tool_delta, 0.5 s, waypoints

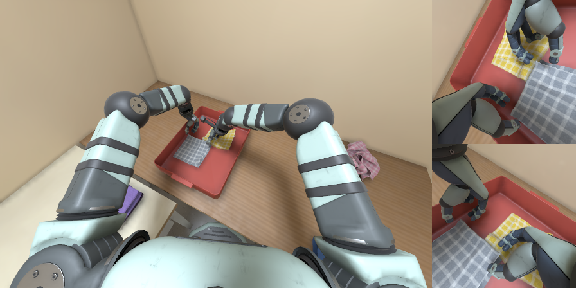R -32 585 431, -51 82 -25, 26 42 87, 34, tips 13 15 105, 20 62 105, 5 63 105, -8 34 55. L -134 584 484, -31 87 -38, -52 -49 -70, 35, tips 13 -15 104, 20 -63 105, 5 -63 105, -8 -34 55. Base. Head 5 55. Camera 638, 0 82 57, 100 0 0

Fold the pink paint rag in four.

R534456429467495487501t500500500i501501501m500500500r500500500 L500551424537495496499t500500500i500500500m500499500r500500500 B500500500
